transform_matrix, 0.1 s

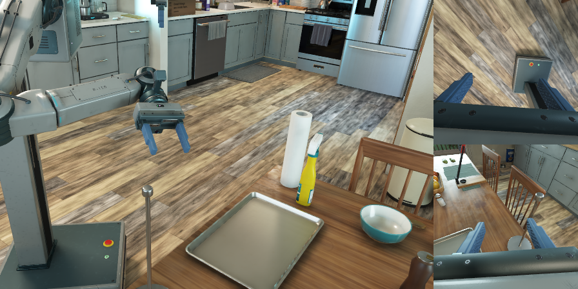R 430 -625 346, 23 -86 -45, -94 -32 13, 70. L 451 377 470, 0 0 -100, 0 -100 0, 110. Camera 379 -1378 728, 18 88 -44, 98 -17 6
right matrix: 0.256 -0.939 0.229 0.430 -0.389 -0.317 -0.865 -0.625 0.885 0.132 -0.447 0.346; gripper: 0.070
left matrix: 1.000 -0.001 -0.002 0.451 -0.001 -1.000 0.000 0.377 -0.002 0.000 -1.000 0.470; gripper: 0.110

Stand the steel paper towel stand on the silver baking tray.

right matrix: 0.043 -0.994 0.103 0.395 -0.173 -0.109 -0.979 -0.668 0.984 0.025 -0.177 0.314
left matrix: 1.000 -0.001 -0.001 0.450 -0.001 -1.000 0.000 0.378 -0.001 0.000 -1.000 0.470
